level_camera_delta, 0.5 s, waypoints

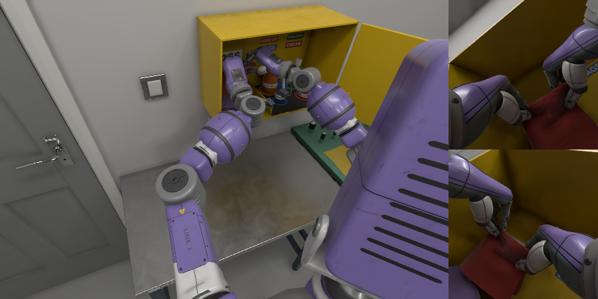R 85 383 803, -60 57 56, -48 -82 32, 2, tips 17 36 125, 21 52 126, 5 53 127, -12 48 122. L 13 360 748, -36 36 86, 14 93 -34, 0, tips 17 -36 125, 21 -50 126, 9 -51 126, -13 -47 122. Base. Camera 824, 1 70 71, 100 -2 0

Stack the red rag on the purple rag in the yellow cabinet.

R507520485492500497498t503542477i497473486m500485492r500500500 L506518485495500498500t503460478i497526486m497512492r500500500 B500500500
